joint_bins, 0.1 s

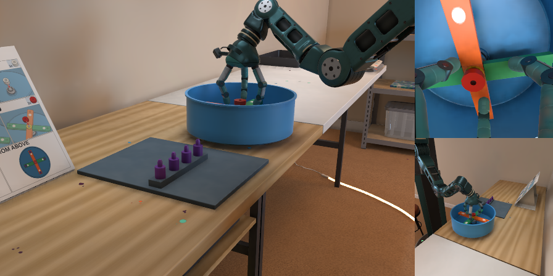R joints -28 38 86 38 -103 128, 494 289 98, 0 -1 -100, 9 -100 1, 75, tips 0 -45 152, 40 23 153, -40 23 152. Torso joints 624. Base. Camera -634 683 370, 92 -24 -31, -25 -97 1

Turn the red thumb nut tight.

128 129 126 128 128 126 124 128 131 128 126 126 128 130 127 128 128 128 128 128
